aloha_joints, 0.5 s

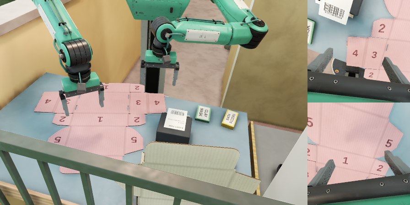R joints 99 28 -123 72 107 -66 9, 715 -234 918, 1 0 -100, 49 -87 1, 110. L joints 73 20 -79 96 75 -97 74, 565 22 947, 0 0 -100, 0 -100 0, 110. Torso joints 666. Base. Camera 1351 -7 1461, -78 2 -62, -2 100 6
[1.275, 0.354, -1.370, 1.681, 1.301, -1.693, 1.283, 1.00, 1.735, 0.496, -2.144, 1.263, 1.866, -1.147, 0.153, 1.00, 0.666, 0.000, 0.000, 0.000]

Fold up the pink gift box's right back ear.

[1.275, 0.354, -1.370, 1.681, 1.301, -1.693, 1.283, 1.00, 1.735, 0.496, -2.144, 1.264, 1.866, -1.147, 0.154, 1.00, 0.666, -0.002, 0.048, -0.188]
